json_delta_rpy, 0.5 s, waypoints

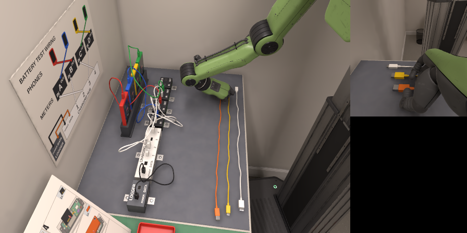R 257 -329 14, -25 -48 -84, -88 47 0, 12, tips 18 28 107, 18 66 108, 6 43 74, -10 41 66. Base. Camera 557 542 824, -8 -68 -73, -99 12 0

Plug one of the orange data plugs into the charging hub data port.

{"arm": {"position": {"x": -2.3, "y": -3.0, "z": -12.5}, "rotation": {"roll": 0.1, "pitch": 0.0, "yaw": -0.1}, "grip": 0.13, "thumb": {"thumb_x": 0.0, "thumb_y": -0.2, "thumb_z": 0.0}, "middle": {"middle_x": -0.1, "middle_y": 0.0, "middle_z": -0.2}, "ring": {"ring_x": 0.0, "ring_y": -0.4, "ring_z": -0.7}}}
